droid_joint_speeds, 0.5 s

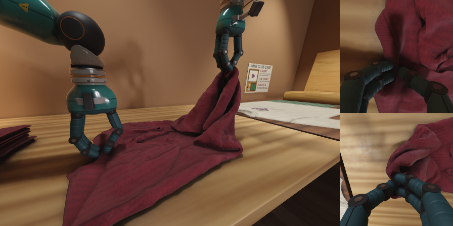R joints 132 60 -86 81 -73 98 117, 572 -184 220, 3 -8 -100, -37 92 -8, 0, tips 0 -8 146, 12 5 147, -12 4 147. L joints 118 69 -98 122 -87 69 9, 430 163 18, 0 0 -100, 38 -93 0, 6, tips 0 11 146, 12 -13 146, -12 -11 147. Torso joints 389. Base. Head 0 14. Camera 190 0 164, 97 0 -24, 0 -100 0

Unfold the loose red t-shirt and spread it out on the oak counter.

[0.00, 0.00, 0.00, 0.00, 0.00, 0.00, 0.00, 1.00, 0.000, 0.000, 0.000, 0.000, 0.000, 0.000, 0.000, 0.000, 0.000, 0.00, -0.02, 0.00, -0.01, 0.00, 0.00, 0.00, 1.00, 0.000, -0.015, 0.000, 0.000, 0.013, 0.000, 0.000, 0.016, 0.000, 0.000, 0.000, 0.000, 0.000, 0.00, 0.00]
